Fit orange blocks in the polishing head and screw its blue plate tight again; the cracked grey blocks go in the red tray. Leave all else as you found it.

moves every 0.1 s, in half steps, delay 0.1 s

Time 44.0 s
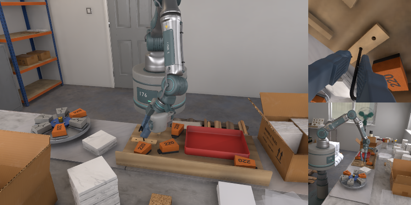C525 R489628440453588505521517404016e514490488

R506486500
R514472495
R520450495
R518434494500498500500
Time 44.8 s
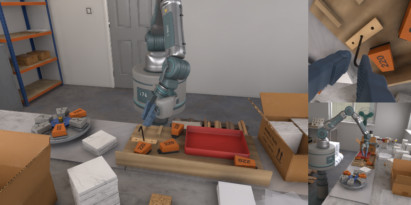C525 R491610437462592503541520411024e511479498

R496500493528426458500
R495500495526424457500
R495498497526424457500
R494498498528426458500
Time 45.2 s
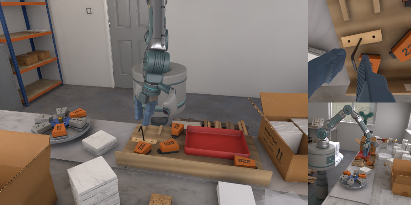C525 R491611436485599507579516442024e504478498

R496498499524436463500
R498498499518452472500
R498496501508472484500
R499496504
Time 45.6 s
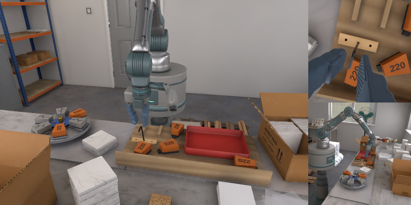C525 R490611435503598519598500480024e496483493

hold
hold
hold
R494514507501506496492
R489528511500510492500
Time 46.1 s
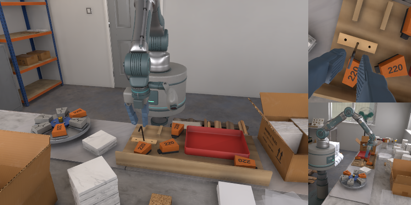C525 R490611435504598519598500481024e495484493

R488536513500510492500
R493528511
R497522510
R498516508
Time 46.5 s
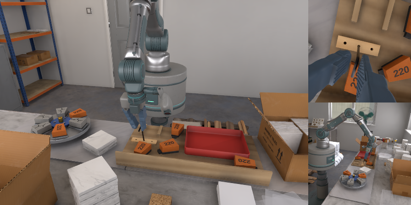C525 R488618437509598519597496476016e492487491

R497508505
hold
hold
R499496502500500500484
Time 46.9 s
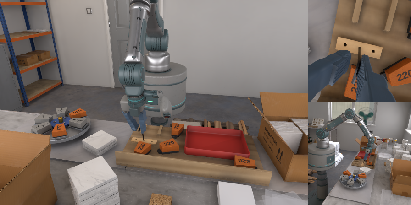C525 R488620437509598519597496476016e492487491

hold
hold
hold
R499498504498500501500
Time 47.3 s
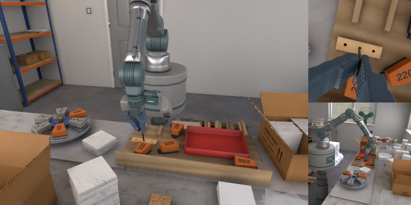C525 R488619437509598519597496476004e492487491

R500494508491500504500
R503490513483500508500
R506480516479500509500
R507470514481500509500
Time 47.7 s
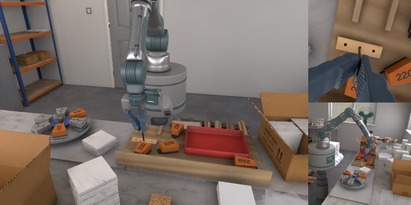C525 R488619438507599514597497476004e493484493

R503458511486500507500
R502454507490500506500
R501466504
R501484504
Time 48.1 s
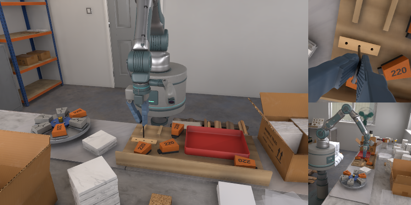C525 R489611440501600502597500476004e496474502

hold
hold
R488472505
R475448510500506500500
